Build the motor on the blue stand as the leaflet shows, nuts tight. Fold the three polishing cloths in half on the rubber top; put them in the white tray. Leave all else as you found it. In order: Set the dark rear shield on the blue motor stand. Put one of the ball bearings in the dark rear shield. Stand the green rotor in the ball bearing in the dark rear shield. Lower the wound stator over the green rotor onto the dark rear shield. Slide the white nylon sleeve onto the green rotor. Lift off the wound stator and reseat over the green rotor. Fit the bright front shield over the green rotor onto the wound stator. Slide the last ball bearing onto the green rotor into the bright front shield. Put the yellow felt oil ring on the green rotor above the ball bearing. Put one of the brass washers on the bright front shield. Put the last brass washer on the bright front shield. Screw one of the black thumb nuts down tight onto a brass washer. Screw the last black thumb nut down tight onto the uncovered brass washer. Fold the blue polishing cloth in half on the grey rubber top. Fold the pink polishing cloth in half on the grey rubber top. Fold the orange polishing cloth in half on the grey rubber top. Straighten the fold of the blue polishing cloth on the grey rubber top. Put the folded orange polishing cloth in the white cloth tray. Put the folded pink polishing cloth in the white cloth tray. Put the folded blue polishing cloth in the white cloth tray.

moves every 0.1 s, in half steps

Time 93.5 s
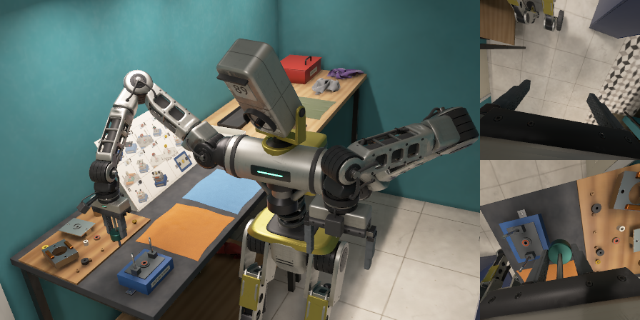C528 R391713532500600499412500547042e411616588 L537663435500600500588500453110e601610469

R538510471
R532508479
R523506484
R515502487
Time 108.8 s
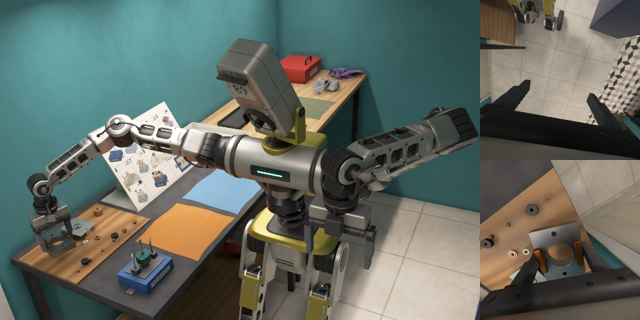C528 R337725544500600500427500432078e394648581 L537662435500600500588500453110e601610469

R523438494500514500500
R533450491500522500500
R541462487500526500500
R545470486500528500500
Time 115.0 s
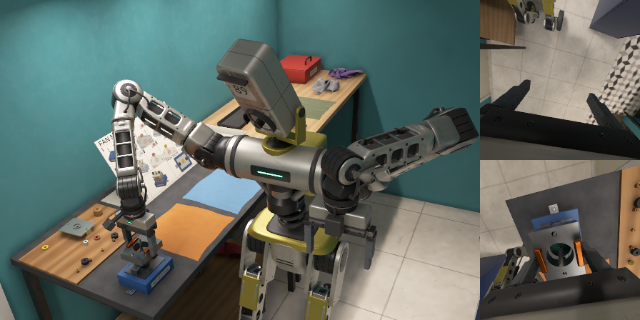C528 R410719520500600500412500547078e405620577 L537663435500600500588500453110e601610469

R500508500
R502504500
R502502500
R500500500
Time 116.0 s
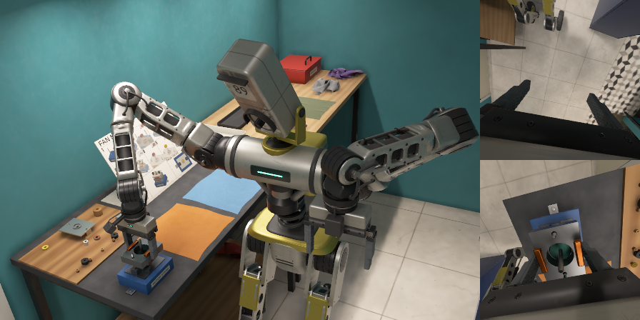C528 R410722520500600500412500547078e404621575 L537663435500600500588500453110e601610469

R500506500
R500508500
R500508500
R502506500
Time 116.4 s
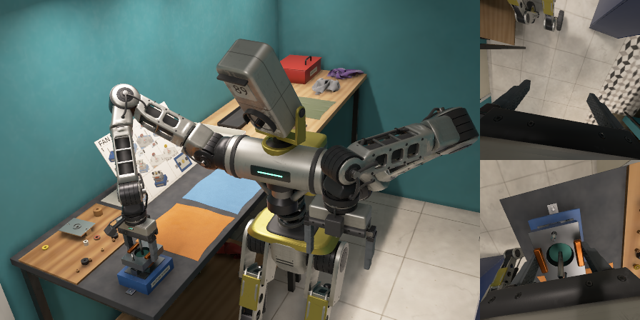C528 R410724520500600500412500547078e403622574 L537663435500600500588500453110e601610469

R500502498
R500500500
hold
hold
hold
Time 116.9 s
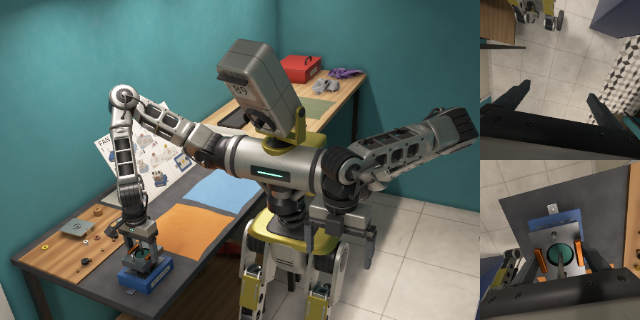C528 R410725520500600500412500547078e403622573 L537663435500600500588500453110e601610469

R502498500
R502500500
R500502500
R500500498
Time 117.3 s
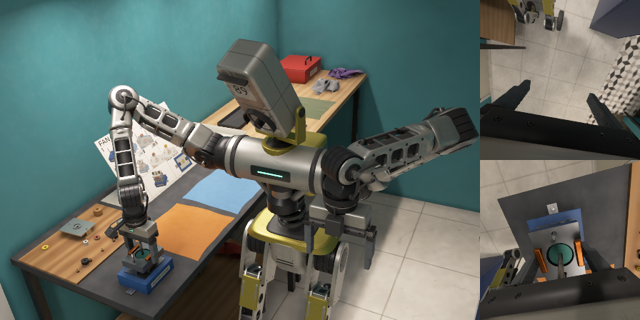C528 R410726520500600500412500547078e402622573 L537663435500600500588500453110e601610469

R500500498
hold
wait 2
R500498500
R500500500
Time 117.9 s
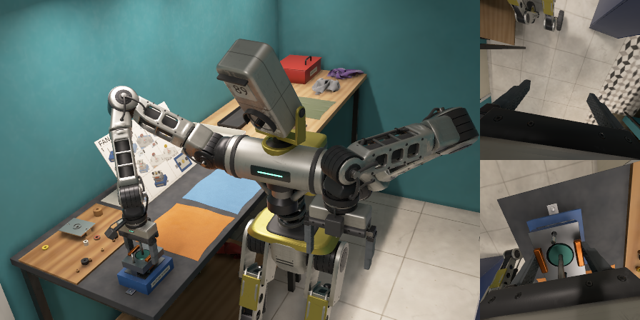C528 R410726520500600500412500547078e402623573 L537663435500600500588500453110e601610469

R500500500
R500500502
hold
hold
R500502502500500500514
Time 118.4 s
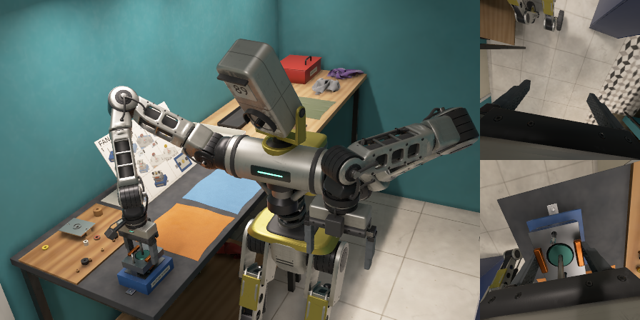C528 R410726520500600500412500547081e402623573 L537663435500600500588500453110e601610469

hold
R500500500
hold
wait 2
R500492500
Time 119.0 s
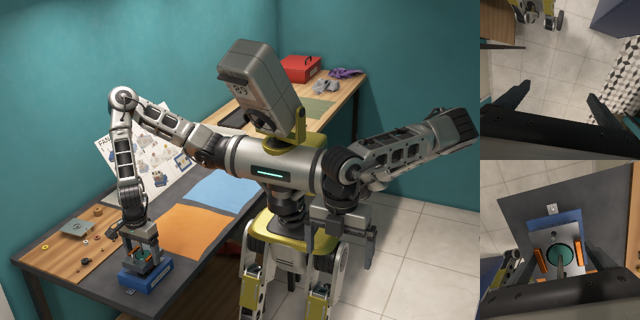C528 R410727520500600500412500547092e402623573 L537663435500600500588500453110e601610469

R500486500
R500478500
R500472500
R502462500
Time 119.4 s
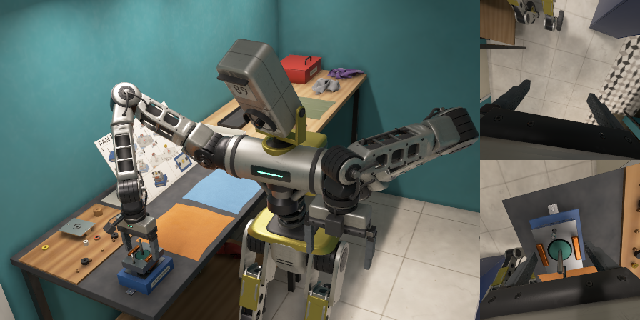C528 R410721520500600500412500547092e404621575 L537663435500600500588500453110e601610469

R502456500
R500454500
R500454500
R500460500
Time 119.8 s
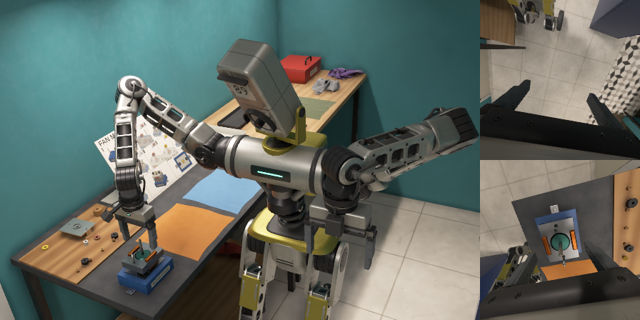C528 R410711520500600500412500547092e407618581 L537663435500600500588500453110e601610469

R500468500
R500478500
R500486500
R500492500
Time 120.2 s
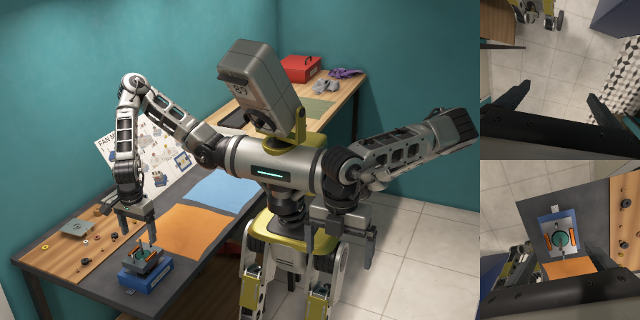C528 R411707520500600500412500547092e409617583 L537663435500600500588500453110e601610469

hold
hold
hold
R487500507500498500495
R475500514500496500486
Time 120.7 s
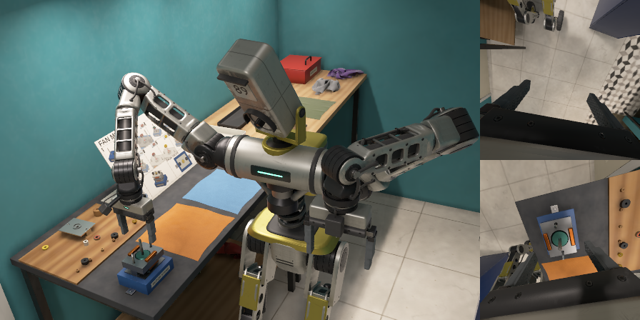C528 R410706521500600500411500547088e409617584 L537663435500600500588500453110e601610469

R462498523500492500500
R451498532500488500486e507510533
R436498541500484500500
R426500548500482500490
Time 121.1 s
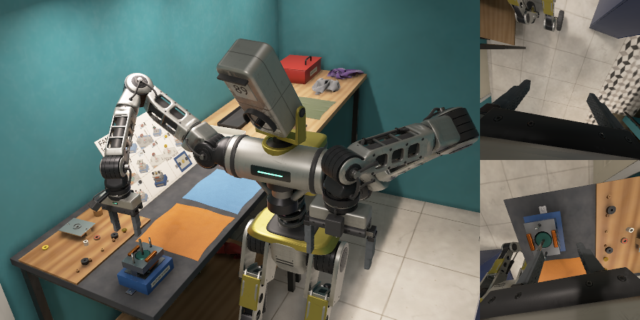C528 R399706527500600499408500539064e411620592 L537663435500600500588500453110e601610469

R421508554502480500500
R421516556502478500493
R421522554500476502500
R421526554500474502493
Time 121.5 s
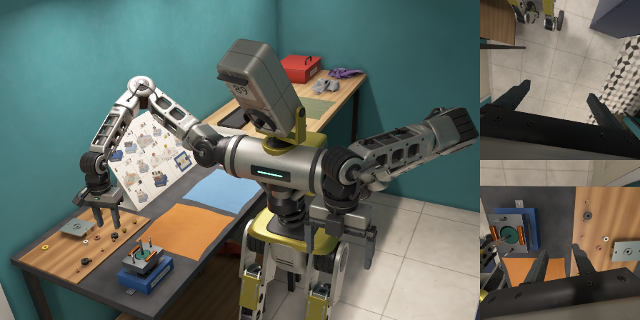C528 R382709539500600499403500523047e411625598 L537663435500600500588500453110e601610469

R423528556502474500500
R423528554502476500494
R426526552500476502500
R430526548500478502495
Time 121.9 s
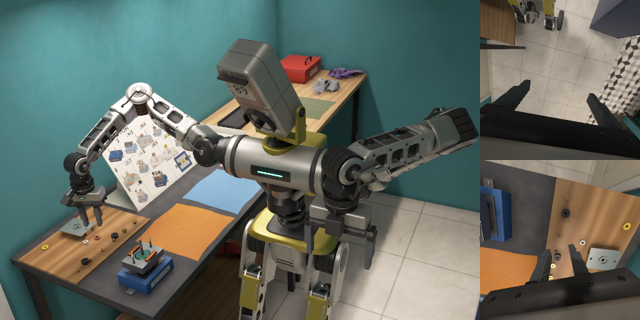C528 R365715551500600500400500505034e409631600 L537663435500600500588500453110e601610469

R438530543500480502500
R449538538502484500500
R464546527502488500500
R477552516500492502500
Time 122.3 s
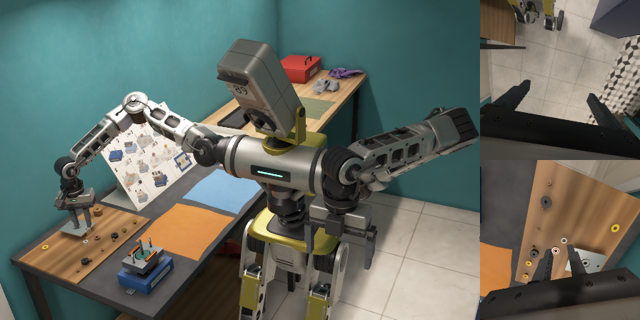C528 R354723559501600500400501492029e405638599 L537663435500600500588500453110e601610469

R487552507500496502500
R496548504
R498542500
R500536500
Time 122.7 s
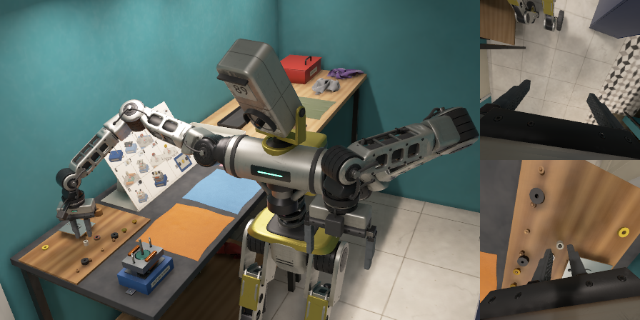C528 R352734560500600500400500490029e402644598 L537663435500600500588500453110e601610469

R500530500
R500522500
R500514500
R500510500
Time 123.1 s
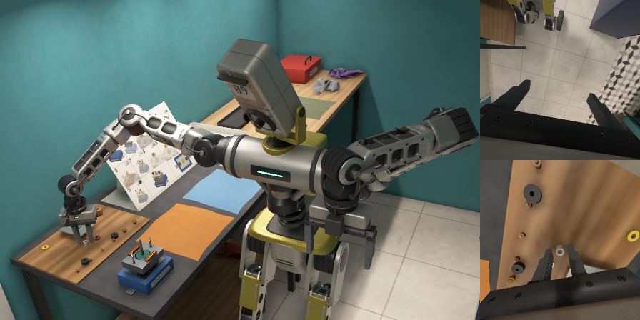C528 R352739560500600500400500491029e401647597 L537663435500600500588500453110e601610469

hold
hold
hold
R500500500500500500495
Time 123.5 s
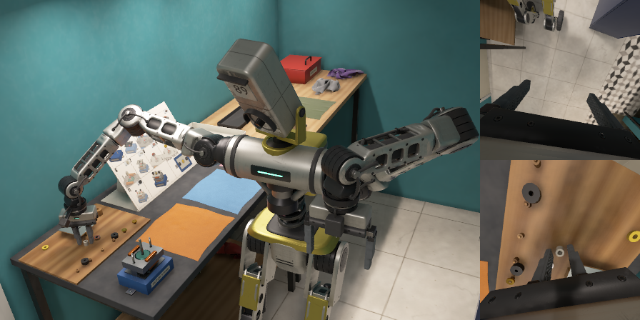C528 R352740560500600500400500491029e401647597 L537663435500600500588500453110e601610469

hold
R500500500500500500495
R500500500500500500495
R500500500500500500495
